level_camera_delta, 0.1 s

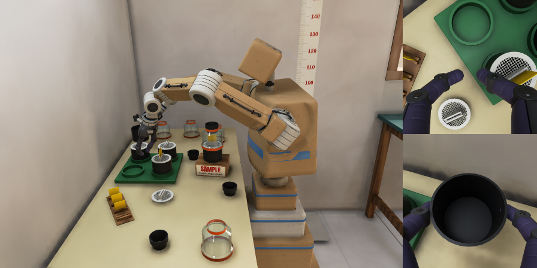R -350 550 1471, -72 68 -16, -22 0 98, 81, tips 0 -50 146, 0 47 147. L -258 513 1110, -27 94 21, 59 -2 81, 15, tips 0 16 146, 0 -16 146. Base. Camera 1431, -2 37 93, 100 4 0

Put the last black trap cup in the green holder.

R502458467500497500485t500518499i500472496 L484514453495472505501t500500500i500500500 B500500500
